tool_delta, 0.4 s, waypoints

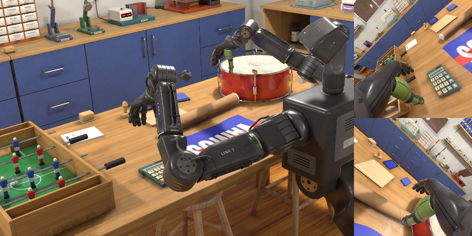R 153 638 2062, -11 99 12, -69 -16 71, 86, tips 15 -3 125, 21 98 125, 4 98 125, -12 98 122, -28 98 106. L -124 633 1459, -1 100 1, 62 2 -78, 79, tips 15 -2 126, 21 -94 126, 4 -97 125, -12 -98 122, -28 -98 106. Base. Camera 851, -2 39 92, 100 6 0

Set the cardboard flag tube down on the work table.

R501499539500500500501t501499500i500499500m500499500r500500500l500500500 L613402502506500495507t500505498i500497499m500499500r500500500l500500500 B500500500
